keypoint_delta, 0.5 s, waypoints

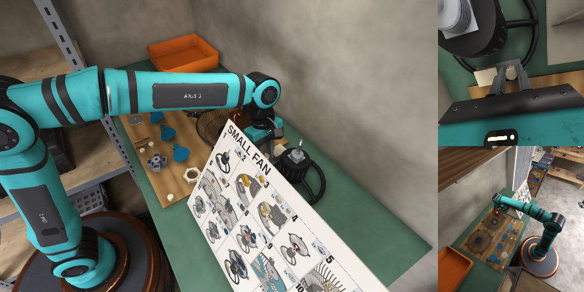R 122 588 475, 14 97 -22, -84 0 -55, 24. Base. Camera 637, -3 74 67, 100 5 0

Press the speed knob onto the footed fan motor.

R499508501482499486521500512 B500500500
